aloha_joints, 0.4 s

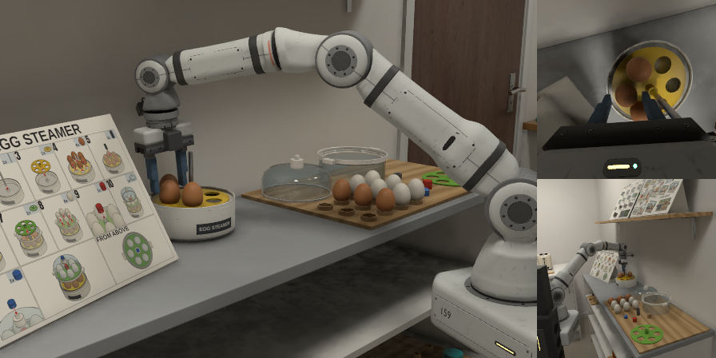R joints 40 47 55 -4 81 36, 566 -447 110, -9 -2 -100, -97 -24 9, 54. Torso joints 432. Base. Camera 998 974 477, -41 -88 -24, -91 42 0
[0.700, 0.812, 0.962, -0.072, 1.419, 0.636, 0.50, 0.432, 0.000, 0.000, 0.000]

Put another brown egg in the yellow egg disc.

[0.718, 0.683, 1.025, -0.046, 1.472, 0.706, 0.50, 0.433, 0.000, 0.000, 0.000]
